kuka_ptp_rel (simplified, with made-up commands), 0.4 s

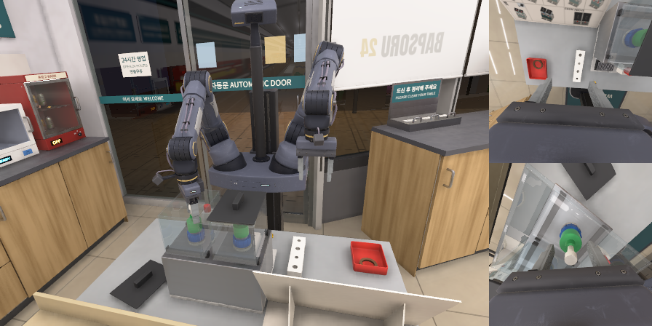R joints -31 50 -28 77 2 60 60, 559 -102 993, 0 0 -100, -76 -64 0, 64. L joints -6 16 -8 94 -19 69 5, 456 276 1101, 0 -1 -100, -1 -100 1, 72. Torso joints 576. Base. Camera 1234 288 1460, -89 -27 -37, -26 96 -7

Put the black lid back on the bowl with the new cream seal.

R: PTP_REL {A1 -1.57, A2 -4.87, A3 -0.50, A4 -5.52, A5 -1.49, A6 10.31, A7 -0.66}
R: GRIP(40.3)
L: PTP_REL {A1 0.00, A2 0.08, A3 0.00, A4 -0.10, A5 0.01, A6 0.04, A7 0.00}
